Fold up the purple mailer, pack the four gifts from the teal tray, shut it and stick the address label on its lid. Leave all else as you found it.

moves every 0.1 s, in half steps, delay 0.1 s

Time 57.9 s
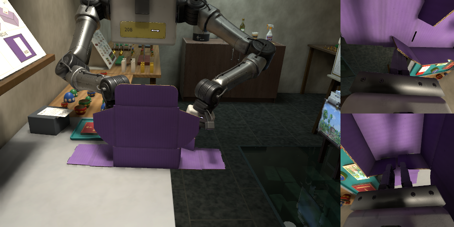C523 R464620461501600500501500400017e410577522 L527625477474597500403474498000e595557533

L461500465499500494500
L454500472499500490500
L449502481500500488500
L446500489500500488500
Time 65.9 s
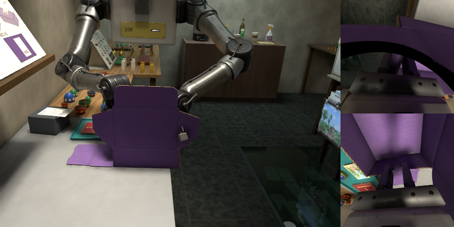C523 R464619461500600500501500400024e409577522 L513630462501600500400501499028e569556513

L513504504
L517502504
L515502504
L511502505
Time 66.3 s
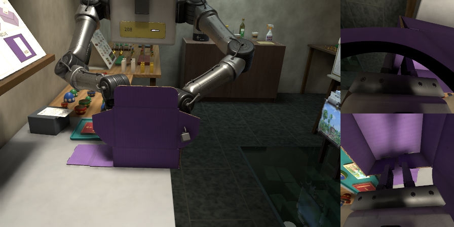C523 R463619461500600500501500400024e409577522 L514630462498600500400498499022e571556514

L508502503
L505500503
hold
L501498504
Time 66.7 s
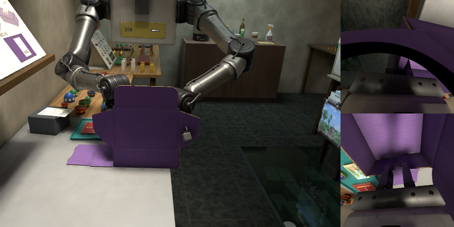C523 R463619461500600500501500400024e409577522 L515630462500600500400500499009e571555514

L501496504
hold
hold
L500498502
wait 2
L500506502500500502506
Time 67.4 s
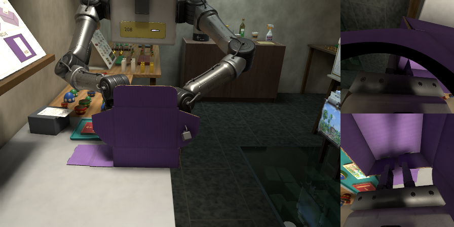C523 R463619461500600499501499400024e409577522 L515629462501600500400501499009e571555514

L500514502
L500520502500500502500
L500528502
L501538504
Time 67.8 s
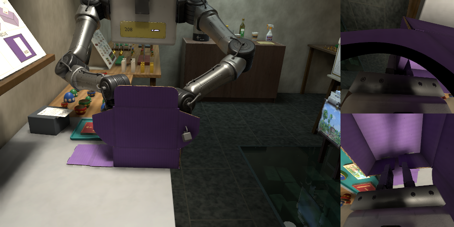C523 R463619461500600499501499400024e409577522 L515630462500600500400500499009e571555514

L499538506
L499530506
hold
hold
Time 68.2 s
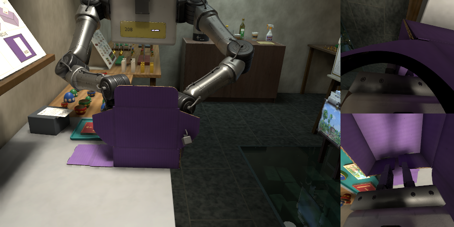C523 R464619461500600500501500400024e409577523 L515633461500600500400500499009e570557515

R485490508506508497476 L499520508502500500490
R471470508511522492500 L499512508
R461470507520546481500 L499506506
R460482505528568472500 L499500506
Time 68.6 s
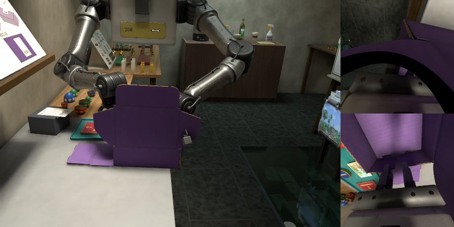C523 R461617461503600503493504400022e407577523 L515633461499600500400499499009e570557515

R460492505534580467500 L501498506500500500500
R460494503536582465500 L501496504
R462498501536582465500 L502478500499500510500e519486503
R462504499535580463500 L502462498501500520500e534480510
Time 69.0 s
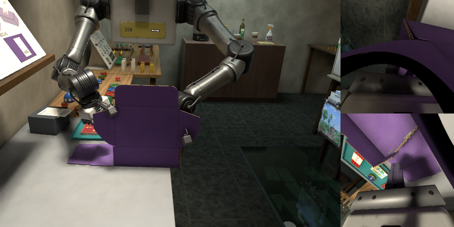C523 R452614462532593517446533422000e402582527 L515632462499600500400499499009e571557515

R465510497535578461500 L504470499500500516500
R465514497535574461500
R451514497530562468500
R437514495523548477500
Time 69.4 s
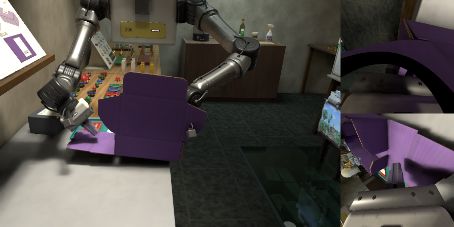C523 R444615462566575510429566475000e399591537 L516627462490599500401490499009e576554516

R423512494513528488500
R409512498504512497500
R403522497501504508500
R411538498500500512500
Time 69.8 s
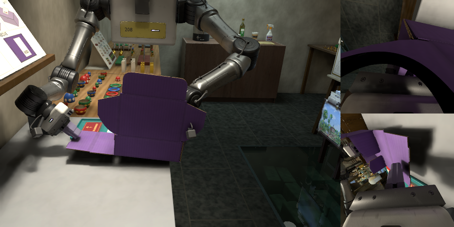C523 R428618461575566501434575499000e392593542 L516627462490599500401490499009e576554516

R456546500499498510500
R502548502
R532538500
R540526501
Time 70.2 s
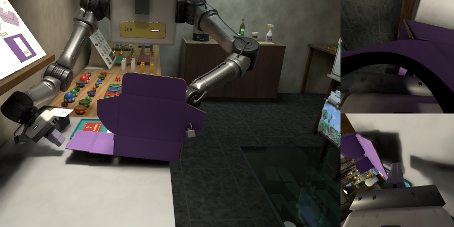C523 R417626461571571501429571499000e388591542 L515627462490599500401490499009e575554516

R544516500
R542512500 L500502500
R528506500 L500512500499500492500
R512500500 L498524500500500486500
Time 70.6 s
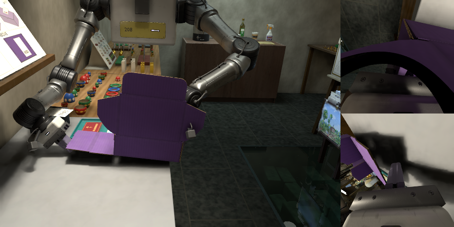C523 R426631461571571501429571499000e393593542 L516627462490600500401490499009e575554516

R510484501 L494526499500500488500
R520470499 L498524500501500492500
R528462500
R526460500 L502504500
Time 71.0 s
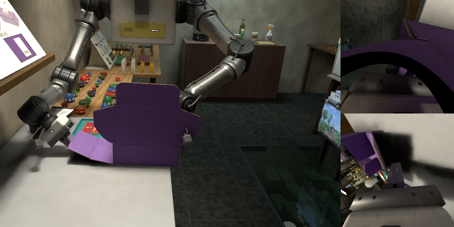C523 R429628461570571501429570499000e394594542 L515632462498600501400498499009e571556514

R524460501
R522462499
R516476500
hold
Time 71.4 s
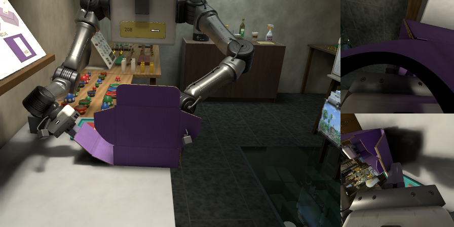C523 R435619461570571501429570499000e395594542 L515633462498600501400498499009e571556515

hold
hold
hold
hold
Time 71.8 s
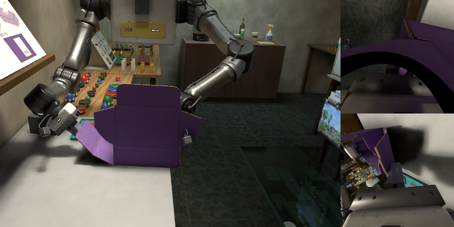C523 R436618461570571501429571499000e395594542 L515633462498600501400498499009e571556515

R500500498 L500500498
R499498496
hold
hold
hold
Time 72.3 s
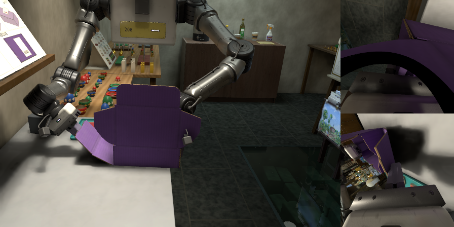C523 R436618461571571501429571499000e396593541 L515633462498600501400498499009e571557514

R502496502499500496540
R506490501501500492540
R510490501501500490540
R512492498501500490540
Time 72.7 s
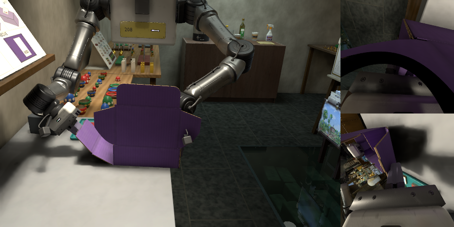C523 R437617461573568501432573499000e396594541 L515633462498600501400498499009e571557515

R514494500501498490540
R518494500499498492540
R520496499499500492540
R524500501501500490537
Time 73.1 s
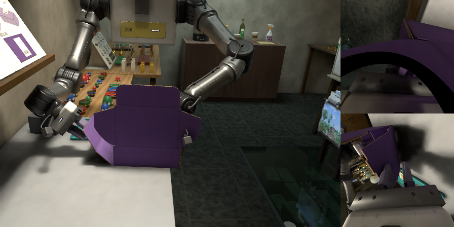C523 R440615461578563502437578498029e398594541 L515633462499600501400499499009e571556514

R535504503
R549506501499500496500
R559506502 L500500500
R559506502502500498500
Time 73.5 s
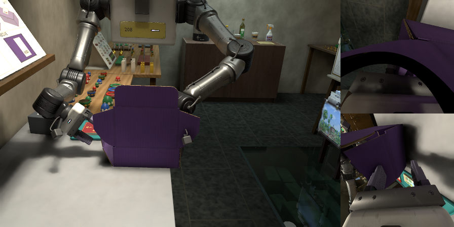C523 R448616461581559501441581498062e402595541 L515633462499600500400499499009e570556514

R559502502502500498500
R557500500
R551498501499500504500
R543498502499500510497
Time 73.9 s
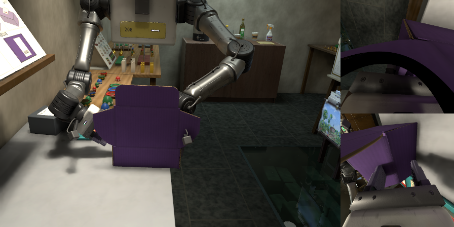C523 R460616461581558502442581499062e409596541 L516633462499600500400499499009e571556514

R531502502499500524500
R518508500499500536493
R510512499499498540500
R506514501499498540500
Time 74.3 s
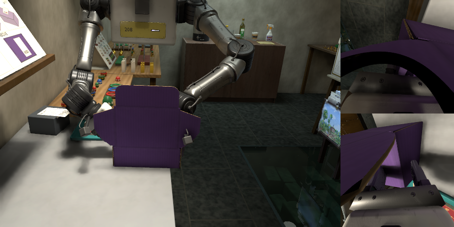C523 R466617461568573501427568499058e412594539 L516633462499600500400499499009e571556514

R502518502499500540500
R502518502499500540495
R502520500499500540500
R500522500500500542495
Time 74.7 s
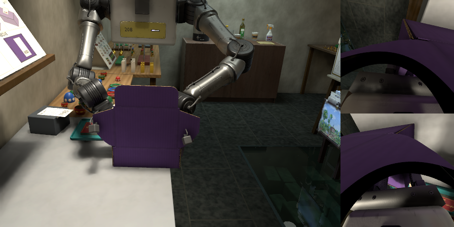C523 R467621461544590501410544498050e413591535 L515633462499600500400499499009e570556514

R498524500500500542500
R498528500499500540500
R496534501499500540500
R494536501499500538489
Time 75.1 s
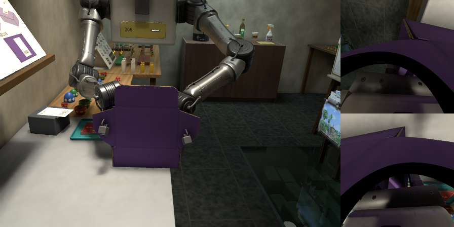C523 R467626461514599501401515498045e417587531 L515633462499600500400499499009e570556514

R492528501499500524500
R490518501499500508485
R488510502
R486504502500498498472
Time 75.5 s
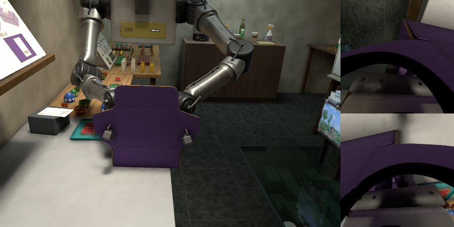C523 R465630461500600500400500499027e420586529 L515633462499600500400499499009e570556514

R482502500
R480502501
R484500502
R490500501
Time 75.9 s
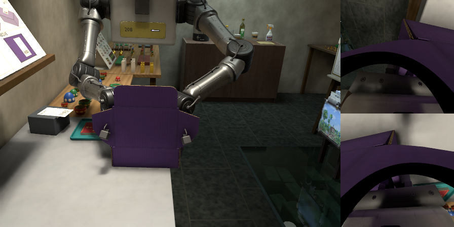C523 R463630461502600500400502498015e418586530 L515633462499600500400499499009e570556514

hold
R498498500
hold
R498496500
hold
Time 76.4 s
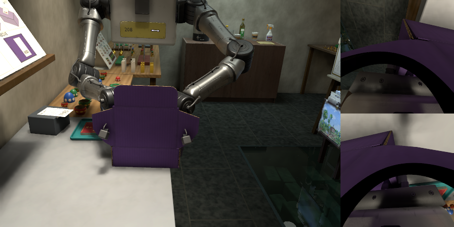C523 R462630461500600500400500499009e418586530 L515633462499600500400499499009e570556514

R498494500
hold
hold
R500498498500498498500
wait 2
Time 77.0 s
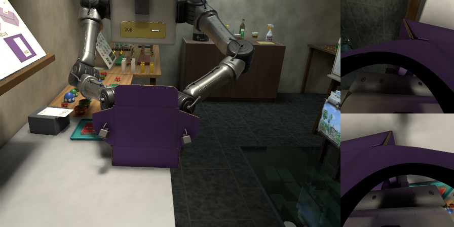C523 R462629461499600500400499499009e418586530 L515633462499600500400499499009e570556514

R498504500500498498506
R496512501
R496518501
R496524501500498498500
R496532501
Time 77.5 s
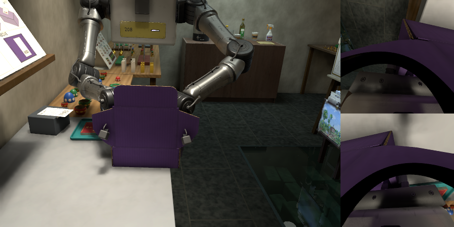C523 R462630461500600500400500499009e418586530 L515633462499600500400499499009e570556514

R496534503
R497528505
hold
hold
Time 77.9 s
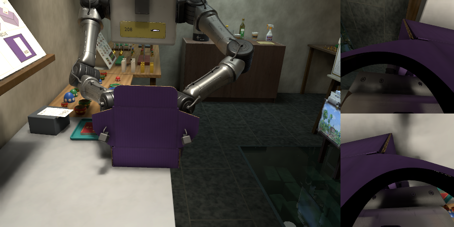C523 R462633461500600499400500499009e419586530 L515633462499600500400499499009e570556514

R497516505502498500514 L500498502500502498514
R497508506 L499496504499502496500
R497500506
R497494506500500498500
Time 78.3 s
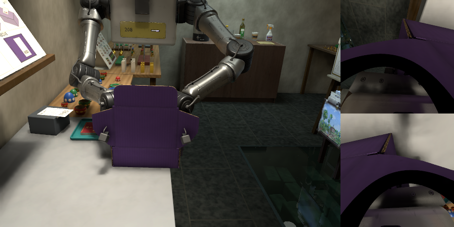C523 R462633461500600500400500498009e418587530 L515632462501600500400501499016e570556514

R499494504
hold
hold
hold
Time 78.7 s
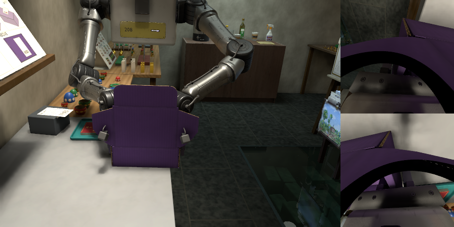C523 R462632462501600499400501499023e418587531 L515632462501600500400501500023e570556514

hold
R500498500 L500500500
R500492500e497488496 L500492500e500490498
R500480498e497476496 L500480500e500478498
R500468498e502466498 L500468498e500466500
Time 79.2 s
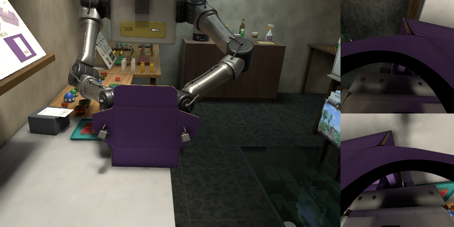C523 R462630462501600499400501498023e417586531 L515631462501600500400501500023e570555514

R500458500e502458498 L500458500e502458500
R500448502e500454498 L500446500e504452499
R500444500e500454498 L500444500e504452499
R500452500e502456498 L500452500e502454500
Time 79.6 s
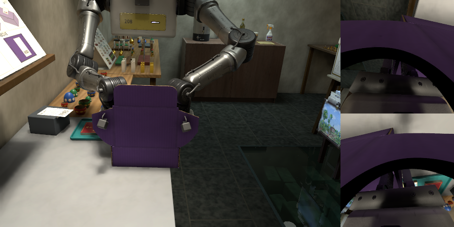C523 R462620462501600499400501498023e417578530 L515620462501600500400501500023e570546514

R500456500e502456498 L500458500e500456500
R500458500e502456498 L500458500e500458500
R500460500e502456498 L500460500e500458500
R500460500e500456500 L500458500e500458500
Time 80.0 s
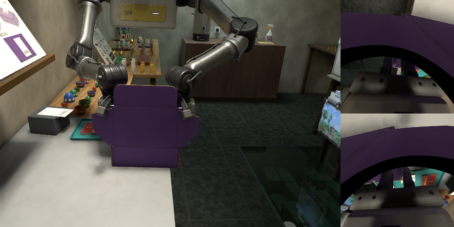C523 R462610462501600499400501499023e417568530 L515611462501600500400501500023e571537514

R500456500e500456500 L500456500e500456500
R500456500e502456500 L498456500e500456500
R500458500e502456500 L500458500e500456500
R500464500e502456500 L500464500e498460500
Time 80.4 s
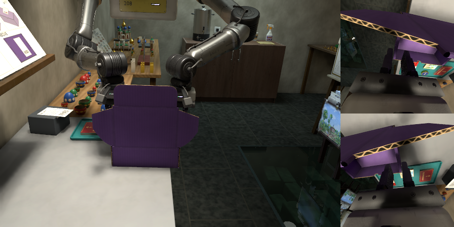C523 R462601461501600499400501499023e417559530 L515601462501600500400501500023e571527514

R500476500e502464500 L500476500e496470501
Le498484500
R498498502
hold
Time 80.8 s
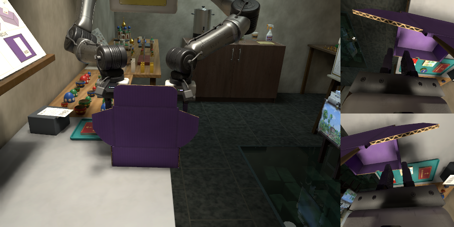C523 R462597461501600499400501499023e417551531 L515597462501600500400501500023e570521514

hold
hold
hold
R498500500 L498498498
R494500499500502500500 L494498497 B500500503
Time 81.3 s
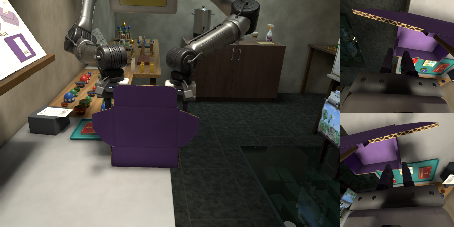C523 R462596462501600499400501499023e417552531 L515597462501600500400501500023e570521514

R488500500 L488500498500502500500 B500500506
R484500502500504500500 L483500496500504500500 B500500508
R480500503 L479500495500504500500 B500500509
R476498501500504500500 L475500493500504500500 B500500511
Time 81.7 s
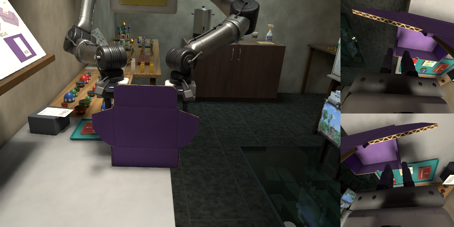C523 R462597462501600499400501499023e416553530 L514597462501600500400501500023e569521514

R472498502500506500500 L473500492500506500500 B500500514
R468500504500508500500 L469500492500508500500 B500500516
R464500505502508500500 L465500493500508500500 B500500517
R460500505502508500500 L460500489500508500500 B500500519
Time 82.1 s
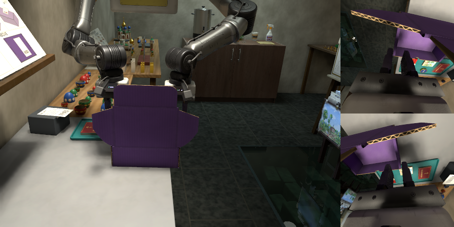C523 R462596462501600499400501499023e415554529 L514597462501600500400501500023e568522516

R458500504500508500500 L458498488500508500500 B500500520
R458500504500508500500 L456498488500508500500 B500500521
R454500504500508500500 L454500490500508500500 B500500522
R452500507500510500500 L452500488498510500500 B500500523
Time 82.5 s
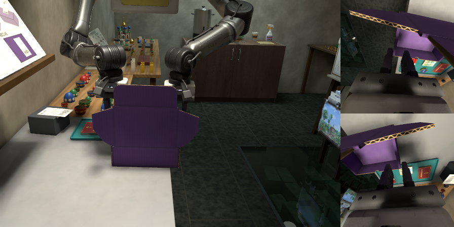C523 R461596462501600500400501499023e413556528 L514597462501600500400501500023e565523519

R450500507500510502500 L452500488498510500500 B500500524
R452500505500510500500 L452500488500510500500e453496482 B500500524
R452500505500510500500 L452500486500510500500 B500500524
R450500505500510500500 L452498486500510500500 B500500523
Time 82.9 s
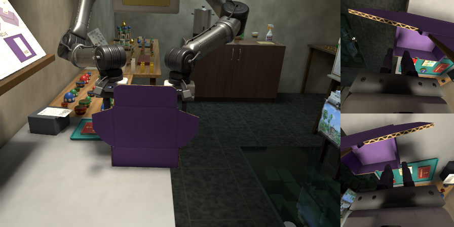C523 R461596462501600500400501499023e411558527 L514597462501600500400501500023e562523522

R452500507500508500500 L452500488500510500500 B500500523
R454500506500508500500 L454502488500508500500 B500500523
R456500504500510500500 L456500488500508500500 B500500522
R458500504500510500500 L456500490500508500500 B500500521
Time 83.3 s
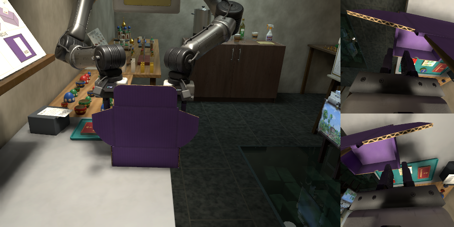C523 R461596462501600500400501499023e409559525 L513597462501600500400501500023e557523525

R460500505500508500500 L458500492500508500500 B500500520
R462500505500506500500 L462500491500508498500 B500500518
R466500505500506500500 L466500490500508498500 B500500517
R468500502500506500500 L469500492500506500500 B500500515
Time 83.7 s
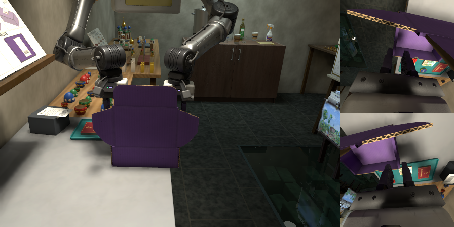C523 R460596462501600500400501499023e408560524 L513597462501600500400501501023e553524528

R474502502500506500500 L473500494500504500500 B500500513
R478500503500506500500 L479500493500504500500 B500500511
R482500502 L481500495500504500500 B500500510
R486500502500502500500 L485500496 B500500507
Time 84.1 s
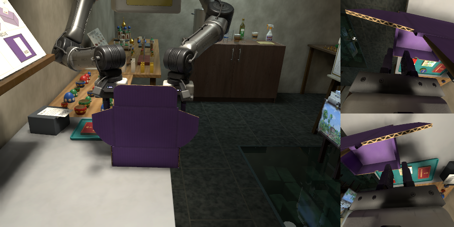C523 R460596462501600500400501500023e407561523 L513597462501600500400501500023e550524529

R490500501 L492500497500502500500 B500500505
L496500499
hold
R500500500
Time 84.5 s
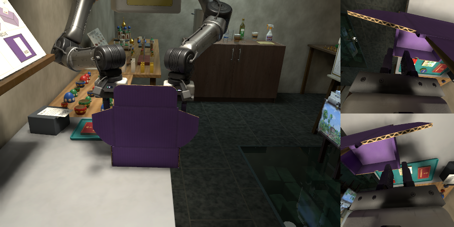C523 R460597462501600500400501499023e406561523 L513597462501600500400501500023e548524530

hold
hold
hold
Re509506505
Re522514515
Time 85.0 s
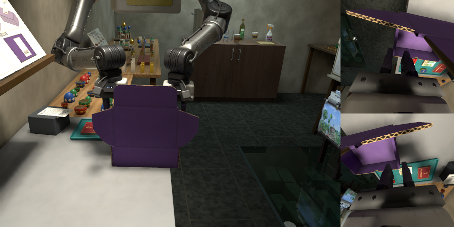C523 R460597462501600500400501499023e406561523 L513597462501600500400501500023e548524530

Re533520522
Re536520523
hold
hold
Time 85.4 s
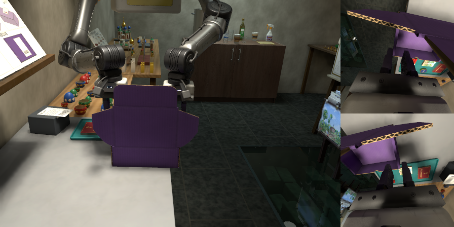C523 R460597462501600500400501499023e412565527 L513597462501600500400501500023e548524530

hold
R482510533500500500540 L523510517488498500503
R465518565500498500540 L545520534474498500500
R453526583500498502540 L555526545470498502500
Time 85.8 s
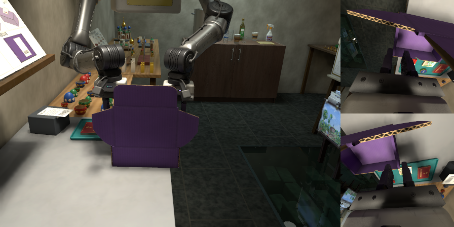C523 R459597464501600499400501499023e411566529 L514597462501600496400501500023e553524531

R446524580500498502540 L544522540468500502500
R442522575500498500540 L539520535468500500500
R444522576502498500540 L537518533472500502500
R446522578502500500535 L523512523484500502500
